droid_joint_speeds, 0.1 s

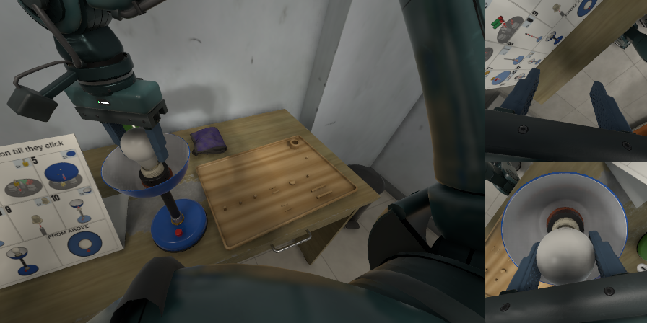R joints 137 2 -119 90 -40 72 99, 399 40 279, 1 0 -100, 54 84 1, 55. L joints 115 73 -88 108 105 -111 -20, 381 361 300, 1 0 -100, -85 -52 -1, 64. Torso joints 320. Base. Head -22 45. Camera 105 -30 500, 66 -26 -71, -37 -93 0

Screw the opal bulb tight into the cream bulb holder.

[0.32, -0.19, -0.38, 0.02, 0.49, -0.21, 1.74, 0.54, 0.00, -0.01, 0.00, -0.01, 0.00, -0.01, 0.00, 0.42, -0.003, 0.000, 0.000, 0.00, 0.00, 0.00]
